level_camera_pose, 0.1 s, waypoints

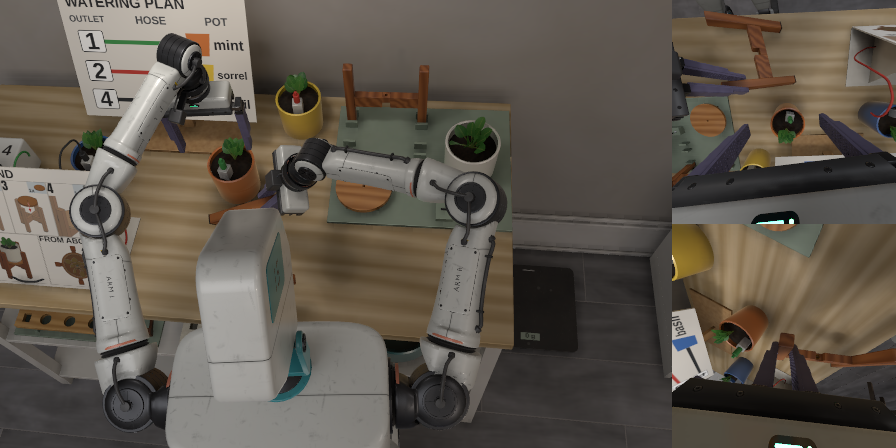R -244 1200 732, -50 85 19, 10 28 -96, 21. L -337 1102 818, 0 100 0, -100 0 1, 128. Base. Camera 1354, -7 87 49, 100 8 0
R439800433450585519510528404021 L416776454500600500400500501128 B500500500

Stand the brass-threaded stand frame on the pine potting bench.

R445794432462590522518531407000 L416775454
